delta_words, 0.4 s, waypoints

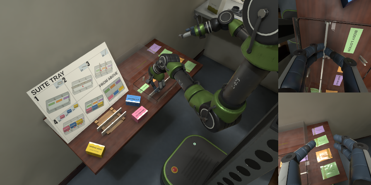R 273 694 971, -47 64 60, 78 0 62, 44, tips 0 -31 145, 12 30 147, -12 30 147. L 110 855 698, 7 99 -7, -75 10 65, 0, tips 0 7 144, 12 -7 146, -12 -8 146. Base. Camera 895, 2 79 62, 100 -2 0

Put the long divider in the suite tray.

R right 0 close 1t500500500i500500500m500500500 L down 4 tipaway 0t500476486i500523488m500524487 B500500500
